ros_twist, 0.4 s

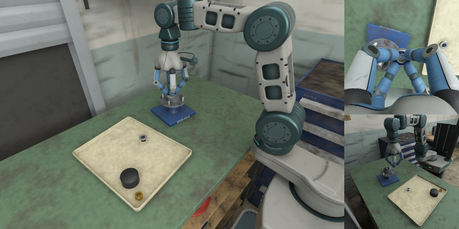R 605 39 161, 0 0 -100, 63 78 0, 21, tips 0 -20 156, 19 0 156, 0 20 156, -20 0 156. Base. Camera 157 502 525, 56 -58 -60, -73 -68 -2

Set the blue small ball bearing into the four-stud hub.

twist: {linear: {x: 0.091, y: -0.119, z: -0.003}, angular: {x: 0.00, y: 0.00, z: 0.00}}
gripper: {position: 0.006}
thumb: {thumb_x: 0.000, thumb_y: 0.008, thumb_z: -0.005}
index: {index_x: -0.008, index_y: 0.000, index_z: -0.008}
middle: {middle_x: 0.000, middle_y: -0.010, middle_z: -0.010}
ring: {ring_x: 0.010, ring_y: 0.000, ring_z: -0.010}
cmd_vel: {linear: {x: 0.000, y: 0.000}, angular: {z: 0.000}}
